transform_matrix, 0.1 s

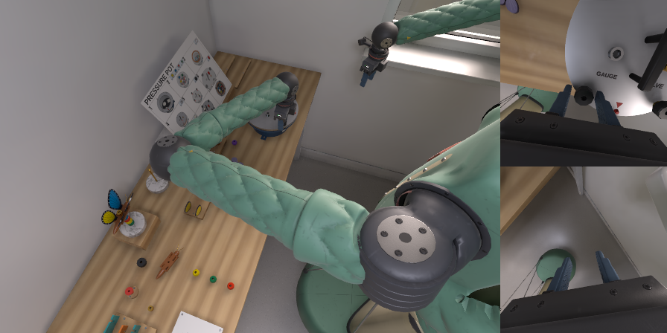R 587 -445 177, 0 1 -100, 13 -99 -1, 45. L 675 -66 114, 0 0 -100, 52 -85 0, 44. Base. Camera 126 475 1073, 42 -28 -86, -61 -79 -4
right matrix: 0.992 0.127 0.000 0.587 0.127 -0.992 0.006 -0.445 0.000 -0.006 -1.000 0.177; gripper: 0.045
left matrix: 0.854 0.520 -0.002 0.675 0.520 -0.854 0.003 -0.066 0.000 -0.004 -1.000 0.114; gripper: 0.044
base: 0.000 0.000 0.000

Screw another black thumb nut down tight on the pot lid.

right matrix: 0.992 0.127 -0.001 0.587 0.127 -0.992 0.005 -0.445 0.000 -0.005 -1.000 0.177
left matrix: 0.745 0.667 -0.004 0.676 0.667 -0.745 0.004 -0.067 0.000 -0.005 -1.000 0.115
